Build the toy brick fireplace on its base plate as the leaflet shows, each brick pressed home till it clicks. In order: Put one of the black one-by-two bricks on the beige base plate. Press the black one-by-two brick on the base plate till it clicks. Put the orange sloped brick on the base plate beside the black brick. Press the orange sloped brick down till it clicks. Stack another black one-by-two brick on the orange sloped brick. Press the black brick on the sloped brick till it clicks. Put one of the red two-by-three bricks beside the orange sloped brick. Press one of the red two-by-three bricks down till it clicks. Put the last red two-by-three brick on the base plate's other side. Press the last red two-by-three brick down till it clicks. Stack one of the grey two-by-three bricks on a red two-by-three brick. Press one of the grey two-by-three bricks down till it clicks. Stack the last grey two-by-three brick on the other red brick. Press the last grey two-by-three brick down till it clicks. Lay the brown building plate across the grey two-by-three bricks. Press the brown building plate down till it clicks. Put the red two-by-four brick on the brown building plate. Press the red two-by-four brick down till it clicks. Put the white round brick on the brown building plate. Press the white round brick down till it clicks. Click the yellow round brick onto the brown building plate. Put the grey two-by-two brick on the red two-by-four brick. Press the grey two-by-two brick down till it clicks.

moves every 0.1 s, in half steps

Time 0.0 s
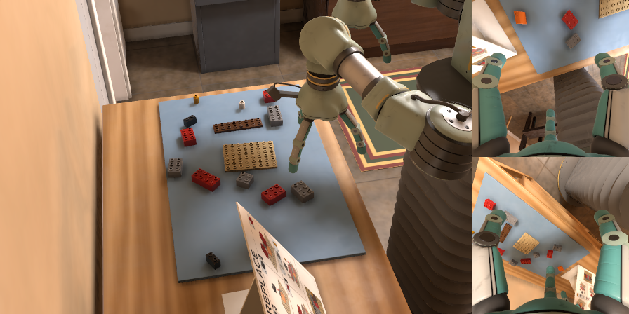C542 R555701557500600500531500405142t500418647i571541647m429541647e543663622 L530705486500600500468500595142t500582647i571459647m429459647e572656429

R503498498 L503498498
B500498505
B499494516
B498489532
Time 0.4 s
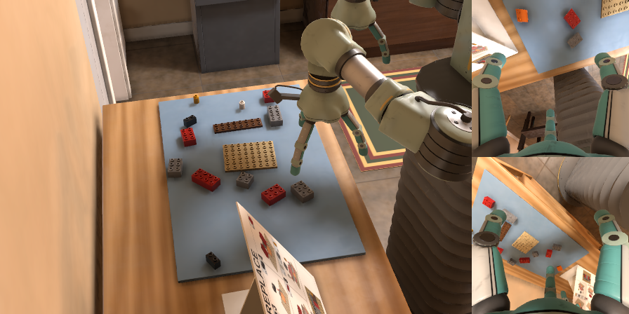C542 R554701556500600500534500406142t500418647i571541647m429541647e541664622 L531705483500600500466500594142t500582647i571459647m429459647e573656429

B498483548
B498478561
B498475570
R501498502 B497474574
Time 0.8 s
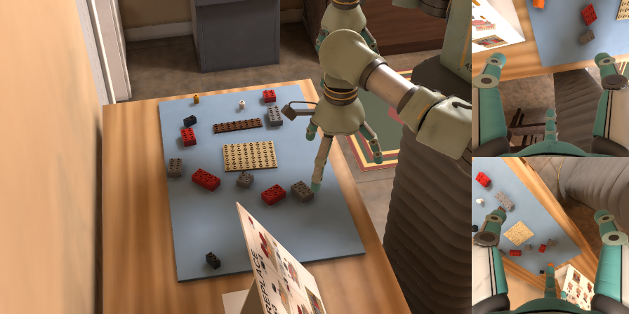C542 R548702548500600500550500413142t500418647i571541647m429541647e525664612 L538705473500600500450500586142t500582647i571459647m429459647e587656426

B497474574
B497475570
B498478562
B498483549
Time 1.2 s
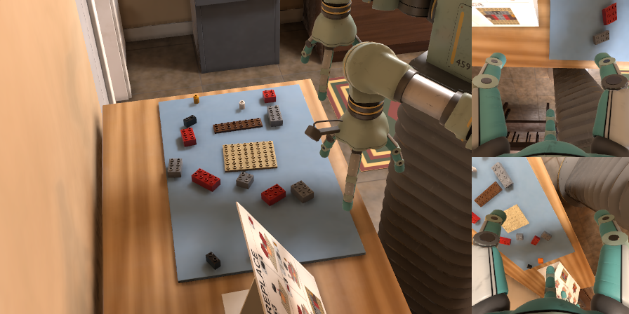C542 R542701539500600500566500424142t500418647i571541647m429541647e507664596 L547705463500600500434500575142t500582647i571459647m429459647e605656427

B499488534
B499494518
hold
hold
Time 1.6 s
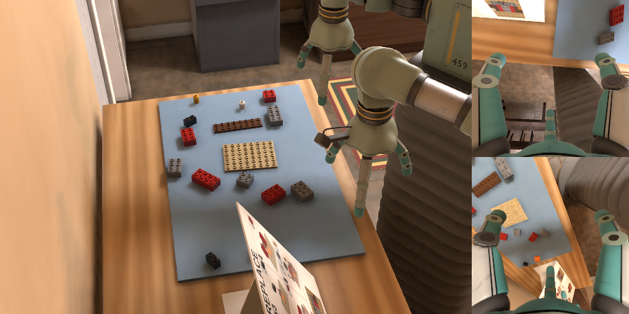C542 R541702536500600500569500428142t500418647i571541647m429541647e502663590 L549705461500600500431500572142t500582647i571459647m429459647e611656427

hold
hold
hold
hold
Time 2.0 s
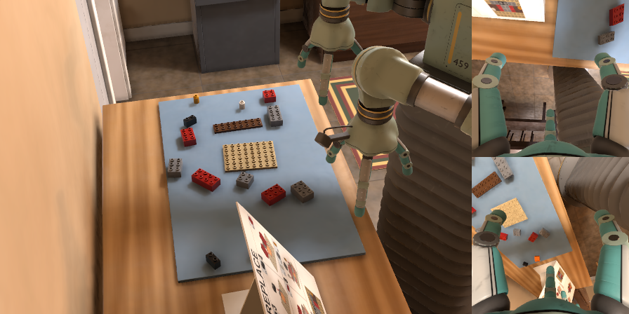C542 R541701537500600500569500428142t500418647i571541647m429541647e502664590 L549705461500600500431500572142t500582647i571459647m429459647e611656427

hold
hold
R491504505500496500500t500502500i499499500m501499500
R476514514500490500500t500510500i492495500m508495500
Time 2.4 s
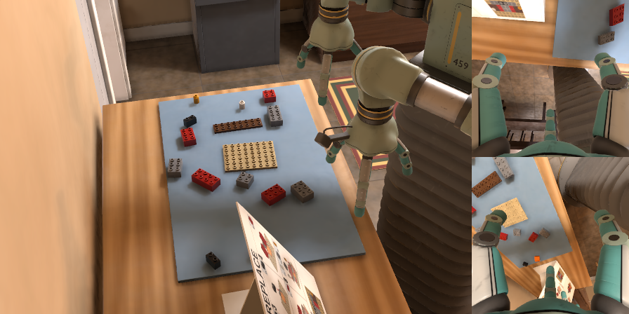C542 R540702537500600500570500428142t500420647i570540647m430540647e502664590 L549705461500600500431500572142t500582647i571459647m429459647e611656427

R451528526500484500500t500512500i490494500m510494500
R430540536500476500500t500510500i491495500m509495500
R412548544498470501500t500507499i491495499m509495499
R403554547499468503500t500506500i491495500m509495500
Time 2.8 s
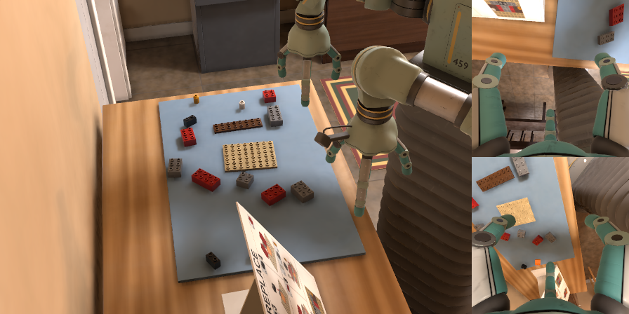C542 R528709543501600500579499439116t500433647i557533647m443533647e505667605 L549705461500600500431500572142t500582647i571459647m429459647e611656427

R397556550499466503500t500505500i491495500m509495500
R397558550501466502500t500506500i490494500m510494500
R397558550501464502500t500507500i490494500m510494500
R397558550499464503500t500508500i490494500m510494500
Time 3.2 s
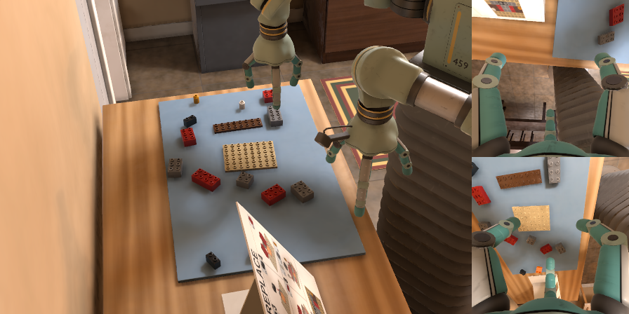C542 R509720551501600500590499456094t500441647i546526647m454526647e511671619 L549705461500600500431500572142t500582647i571459647m429459647e611656427

R397558550499464503500t500508500i490494500m510494500
R396558551499464503500t500508500i490494500m510494500
R397558550501466502500t500508500i489494500m511494500
R398558552501466502500t500508500i491495500m509495500
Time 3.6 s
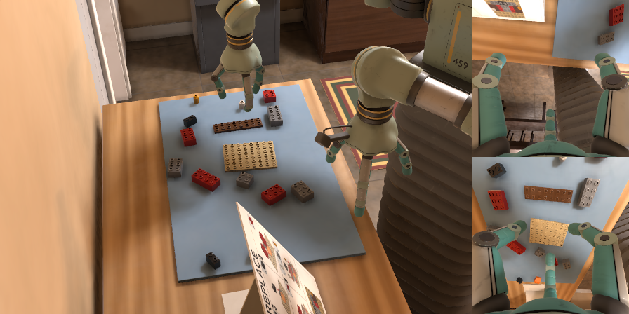C542 R491730560501600500597499476069t500451647i534519647m466519647e515673625 L549705461500600500431500572142t500582647i571459647m429459647e611656427

R397556550499466503500t500511500i495497500m505497500
R397556550499464503500t500512500i497498500m503498500
R403554547499466503500
R408550544501468502500t500506499i489494497m511494497
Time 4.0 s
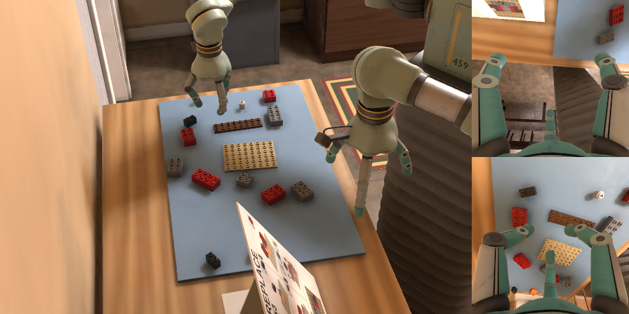C542 R473741568501600500600499496054t500463647i530517647m470517647e515675625 L549705461500600500431500572142t500582647i571459647m429459647e611656427

R419548540501472502500t500503500i499500500m501500500
R431544533501476502500t500508498i491495497m509495497
R451540524499482503500t500502500i504503501m496503501
R468534516499488503500
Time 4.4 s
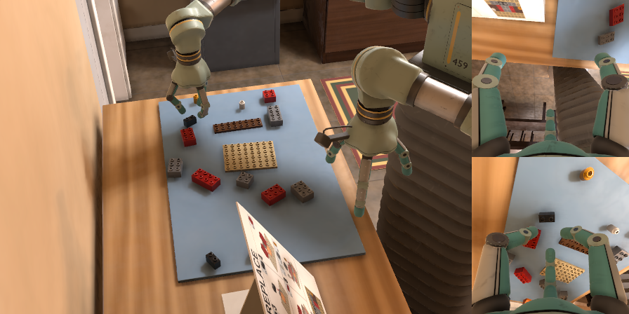C542 R461749573501600500600499509043t500468646i525514646m475514646e513677621 L549705461500600500431500572142t500582647i571459647m429459647e611656427

R484522509
hold
hold
Ri501500500m499500500
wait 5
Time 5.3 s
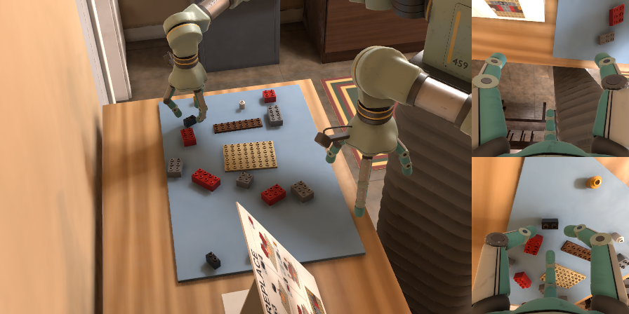C542 R459751574500600500599500511051t500467646i529517647m471517647e512679620 L549705461500600500431500572142t500582647i571459647m429459647e611656427

R507494500
hold
hold
R504494500
hold
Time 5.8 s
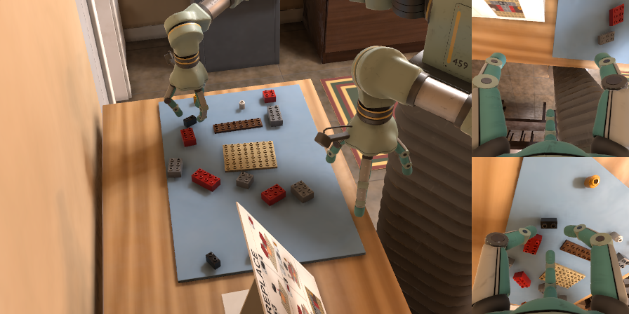C542 R460751574500600500599500511051t500467646i529517647m471517647e512678621 L549705461500600500431500572142t500582647i571459647m429459647e611656427

hold
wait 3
R502506499
R501516497
R501526497e490506483
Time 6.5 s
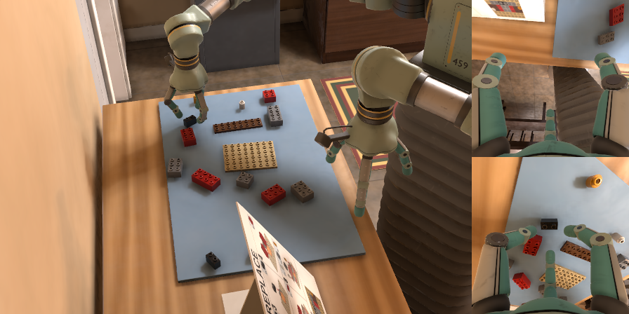C542 R460753574500600500599500511051t500467646i529517647m471517647e512679620 L549705461500600500431500572142t500582647i571459647m429459647e611656427

R499526498
R500524500
R503522501t500503500i497498500m503498500
R504516500t500502500i496498499m504498499
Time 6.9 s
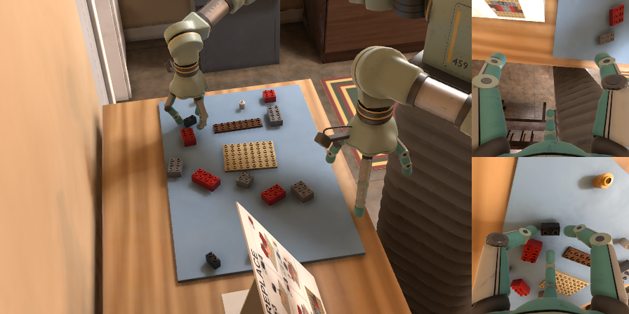C542 R459757574500600500599500511048t500468646i528516647m472516647e512680619 L549705461500600500431500572142t500582647i571459647m429459647e611656427

R503508501t500502500i497499500m503499500
Rt500509500i492495500m508495500
R503500501t500502500i498499500m502499500
R503498498500498500500t500505499i493496498m507496498
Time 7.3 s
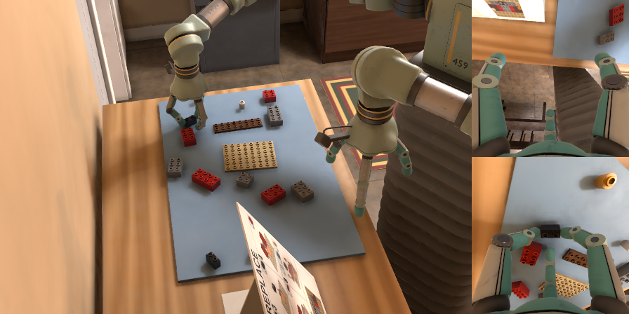C542 R459759574500600500599500511037t500473646i523513646m478513646e511680619 L549705461500600500431500572142t500582647i571459647m429459647e611656427

Rt500499500i501500500m504498500
Rm503498501
R503496501m502499501
Rt500503499i496497499m502499499
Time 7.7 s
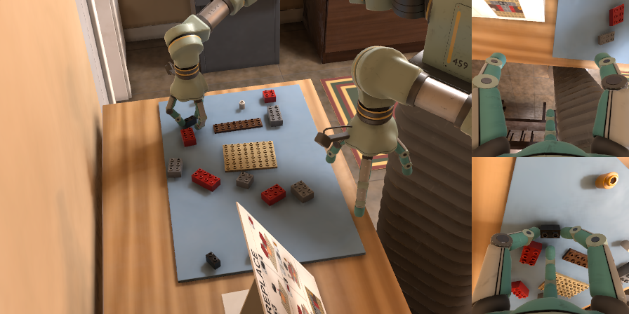C542 R459759574500600500599500512035t500473646i523513646m481511647e511680618 L549705461500600500431500572142t500582647i571459647m429459647e611656427

Rt500506498i492495497m505497497
hold
R504494500t500505499
R508482498500502500500t500505499
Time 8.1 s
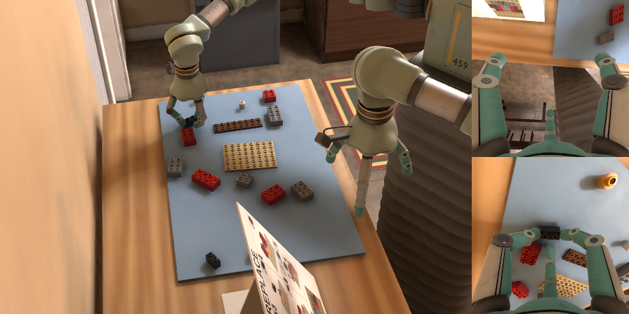C542 R459758574500600500599500512028t500475646i520514646m485509644e511680618 L549705461500600500431500572142t500582647i571459647m429459647e611656427

R514468492501504502500i496494499
R533464477501514502500
R554468457500524500500
R581480437500536500500
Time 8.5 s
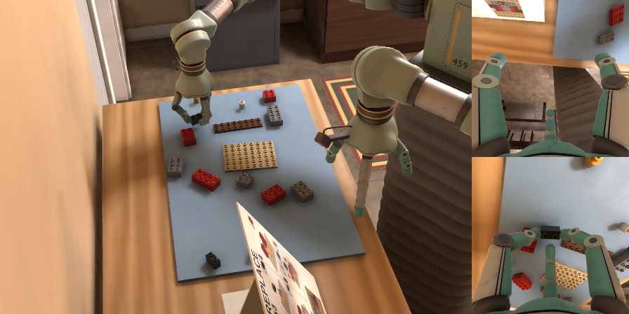C542 R465754569500600500600500503028t500475646i520514647m486508644e512679620 L549705461500600500431500572142t500582647i571459647m429459647e611656427

R597490423500542500500
R608496415500546500500i497493497
R611498413499548498500
R605498418499546498500 L503498501
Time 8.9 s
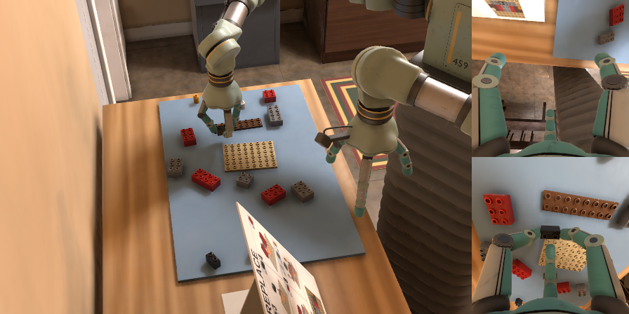C542 R483753555499600500597501476028t500475646i520513646m486508644e512680619 L549705461500600500431500572142t500582647i571459647m429459647e611656427

R594500427499542498500
R574504444500532500500
R553506460500524500500
R531506478500514500500
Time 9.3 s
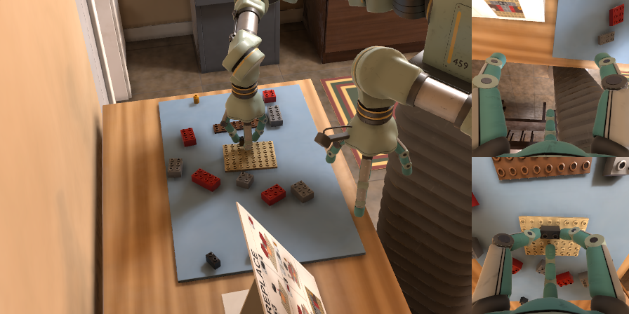C542 R495754546500600501591501458028t500475646i521513646m486508644e510682614 L549705461500600500431500572142t500582647i571459647m429459647e611656427

Re494502485
hold
hold
hold
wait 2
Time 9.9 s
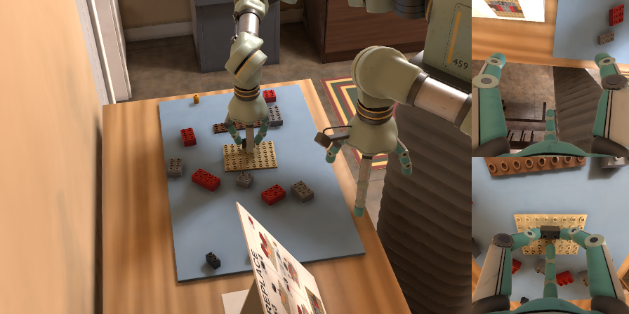C542 R496755545500600500590500457028t500475646i521513646m486508644e509682613 L549705461500600500431500572142t500582647i571459647m429459647e611656427

R504498500501496502500
R504500500501494502500
R504502500501494502500
R503504501501496502500
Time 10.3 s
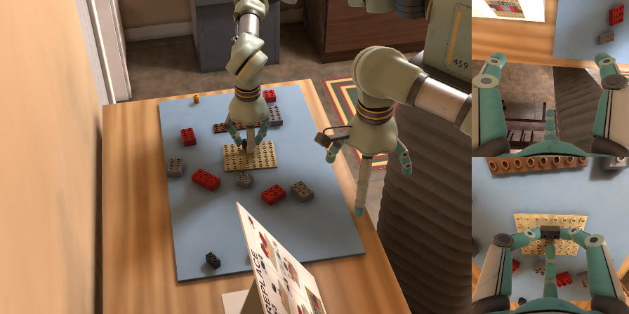C542 R496755545499600501591501459028t500475646i521513646m486508644e509683613 L549705461500600500431500572142t500582647i571459647m429459647e611656427

R503504501t500505498i497493498
R503504501
R503504501
R503504501
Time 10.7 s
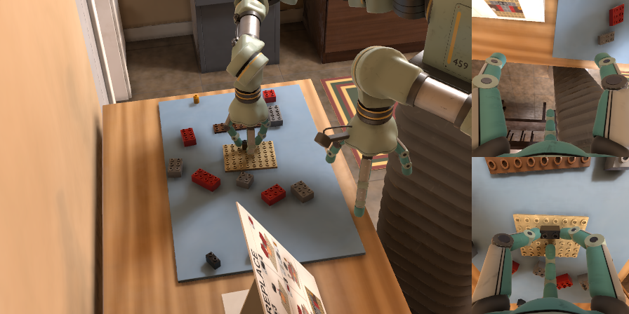C542 R496756545499600501592502460028t500474646i521512646m486508644e509683613 L549705461500600500431500572142t500582647i571459647m429459647e611656427

hold
R504502500
hold
hold
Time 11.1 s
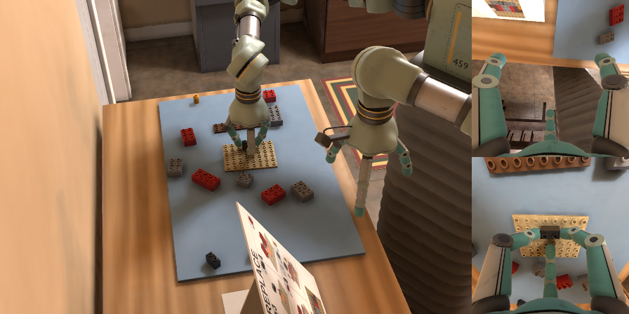C542 R496757545499600501592502460028t500474646i521512646m486508644e509683613 L549705461500600500431500572142t500582647i571459647m429459647e611656427

R503502501t500504499i497495499
Rt500501500i499498500
Rt500499500i501500500m499500500
R503500501t500498500i502501500m498501500
